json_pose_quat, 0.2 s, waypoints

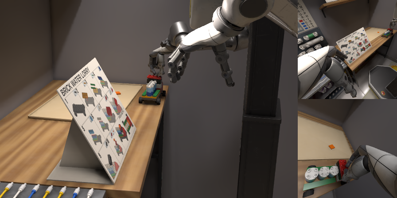R 357 -395 110, 4 2 -100, 83 -56 2, 0, tips 18 39 122, 19 62 124, 7 47 80, -11 43 71. L 30 500 345, -7 -33 -94, -98 19 0, 104, tips 9 10 133, 25 -112 135, 6 -113 135, -11 -113 131. Base. Camera -87 1430 578, 24 -92 -30, -97 -26 2
{"right": {"position": [0.357, -0.395, 0.110], "rotation": [0.000, -0.883, -0.470, -0.023], "gripper": 0.000, "thumb": [0.018, 0.039, 0.122], "index": [0.019, 0.062, 0.124], "middle": [0.007, 0.047, 0.080], "ring": [-0.011, 0.043, 0.071]}, "left": {"position": [0.030, 0.500, 0.345], "rotation": [0.134, 0.626, -0.761, 0.109], "gripper": 0.104, "thumb": [0.009, 0.010, 0.133], "index": [0.025, -0.112, 0.135], "middle": [0.006, -0.113, 0.135], "ring": [-0.011, -0.113, 0.131]}, "base": [0.000, 0.000, 0.000]}

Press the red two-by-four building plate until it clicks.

{"right": {"position": [0.360, -0.395, 0.111], "rotation": [0.001, -0.821, -0.570, -0.018], "thumb": [0.019, 0.044, 0.122], "index": [0.019, 0.057, 0.124], "ring": [-0.011, 0.044, 0.071]}}
